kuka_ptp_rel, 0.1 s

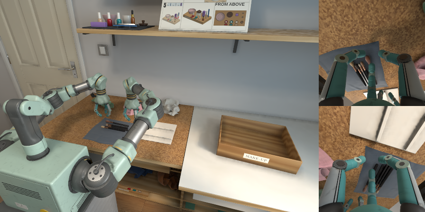R joints 109 18 -99 70 -110 115 26, 582 -107 51, 0 0 -100, -97 23 0, 35, tips 0 -26 147, 22 13 146, -22 13 146. L joints 101 17 -82 67 -132 131 17, 587 102 53, 0 0 -100, 97 23 0, 36, tips 0 26 146, 22 -13 147, -22 -13 146. Torso joints 129. Base. Camera -306 -514 666, 85 22 -47, 26 -97 1

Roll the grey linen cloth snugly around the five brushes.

R: PTP_REL {A1 -0.37, A2 0.19, A3 0.09, A4 0.52, A5 -0.13, A6 -0.37, A7 0.51}
R: GRIP(36.2)
L: PTP_REL {A1 -0.62, A2 0.18, A3 0.15, A4 0.62, A5 -0.14, A6 -0.44, A7 0.63}
L: GRIP(36.3)
